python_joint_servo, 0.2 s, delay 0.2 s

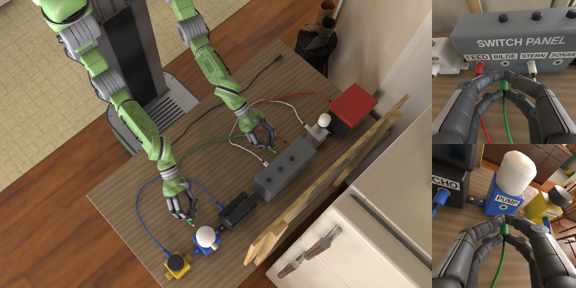R joints 5 -26 78 45 152 48 -113, 672 -296 64, 80 -25 -54, 0 -91 42, 0, tips 19 -3 146, 18 6 147, -18 8 146, -18 -9 146. L joints -18 -16 63 56 141 63 -87, 673 88 65, 80 6 -59, 1 -100 -9, 0, tips 19 4 145, 18 -5 145, -18 -8 147, -18 9 147. Torso joints 641. Base. Camera 982 -426 1469, -29 25 -92, 68 74 -2
right.servo_j([0.089, -0.446, 1.355, 0.780, 2.645, 0.833, -1.978])
right.gripper.move(0.000)
right.move_thumb(0.019, -0.003, 0.146)
right.move_index(0.018, 0.006, 0.147)
right.move_middle(-0.018, 0.008, 0.146)
right.move_ring(-0.018, -0.009, 0.146)
left.servo_j([-0.309, -0.277, 1.107, 0.977, 2.463, 1.098, -1.510])
left.gripper.move(0.000)
left.move_thumb(0.019, 0.004, 0.145)
left.move_index(0.018, -0.005, 0.145)
left.move_middle(-0.018, -0.008, 0.147)
left.move_ring(-0.018, 0.009, 0.147)
torso.move(0.641)
base.move(0.000, 0.000, 0.000)

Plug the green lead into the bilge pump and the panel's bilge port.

right.servo_j([0.088, -0.420, 1.343, 0.763, 2.645, 0.831, -1.975])
right.move_thumb(0.019, 0.029, 0.123)
right.move_index(0.018, -0.040, 0.108)
right.move_middle(-0.018, -0.036, 0.110)
right.move_ring(-0.018, 0.035, 0.111)
left.servo_j([-0.308, -0.254, 1.097, 0.960, 2.464, 1.094, -1.508])
left.move_thumb(0.019, -0.026, 0.123)
left.move_index(0.018, 0.037, 0.110)
left.move_middle(-0.018, 0.037, 0.110)
left.move_ring(-0.018, -0.037, 0.110)
